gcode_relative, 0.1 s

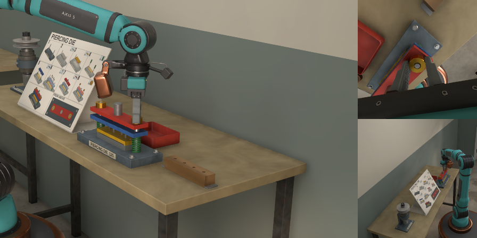R 291 -442 127, 0 1 -100, -71 -70 0, 30. Base. Camera -796 -1626 590, 70 66 -28, 69 -72 3

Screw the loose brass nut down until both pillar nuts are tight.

G91 G1 X-0.4 Y-0.6 Z-0.1 A0.0 B0.0 C-0.3 S23.4
